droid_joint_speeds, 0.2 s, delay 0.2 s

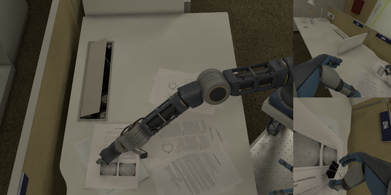R joints 34 81 17 43 -66 18 13, 869 -539 818, -4 -50 -86, 100 -9 0, 50, tips 12 8 105, 20 71 105, 5 71 105, -9 34 56. L joints -11 5 -13 136 -78 -28 140, 627 20 1111, 16 -83 -53, -85 -38 35, 81, tips 13 10 103, 18 -89 104, 3 -89 105, -11 -90 102. Torso joints 569. Camera 1188 118 2193, -37 -45 -81, -71 70 -5

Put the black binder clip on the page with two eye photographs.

[0.03, -0.18, 0.05, 0.13, 0.06, 0.06, -0.08, 0.37, 0.000, 0.000, 0.000, 0.000, 0.000, 0.000, 0.000, 0.000, 0.000, 0.000, 0.000, 0.000, 0.00, 0.00, 0.00, 0.00, 0.00, 0.00, 0.00, 0.00, 0.000, 0.000, 0.000, 0.000, 0.000, 0.000, 0.000, 0.000, 0.000, 0.000, 0.000, 0.000, 0.000]
